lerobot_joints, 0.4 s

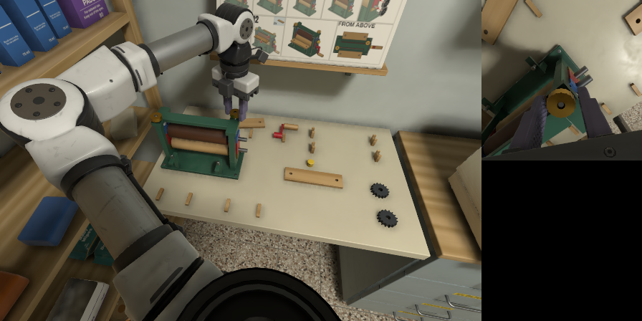R joints -62 107 88 95 73 91 -6, 753 122 195, 0 0 -100, -46 -89 0, 37. Torso joints 677. Base. Head 10 50. Camera 246 14 605, 64 12 -76, 18 -98 0
{"j1.pos": -62.2, "j2.pos": 106.7, "j3.pos": 87.7, "j4.pos": 94.6, "j5.pos": 73.3, "j6.pos": 90.9, "j7.pos": -5.7, "grip.pos": 34, "t1.pos": 677.2, "forward.pos": 0.0, "left.pos": 0.0, "turn_left.pos": 0.0, "pan.pos": 10.5, "tilt.pos": 49.8}

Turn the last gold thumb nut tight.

{"j1.pos": -62.2, "j2.pos": 109.0, "j3.pos": 89.9, "j4.pos": 94.5, "j5.pos": 71.2, "j6.pos": 88.8, "j7.pos": -55.3, "grip.pos": 34, "t1.pos": 677.3, "forward.pos": -0.2, "left.pos": 0.0, "turn_left.pos": 0.0, "pan.pos": 10.4, "tilt.pos": 49.7}
